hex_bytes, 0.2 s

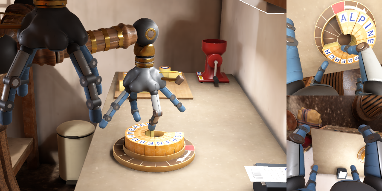R -166 262 760, 0 100 0, 64 0 77, 195, tips 0 -110 179, 109 0 179, 0 109 179, -109 0 179. L 9 487 1225, 1 100 0, 50 -1 -87, 68, tips 0 43 179, 144 0 159, 0 -44 179, -144 0 159. Base. Camera 573, 0 31 95, 100 -1 0

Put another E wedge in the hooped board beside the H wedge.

8008008008008008000008008008008008008008008008008008008008467606FA7FF80281EA738008008008008008008008008007EE8007F9800800800
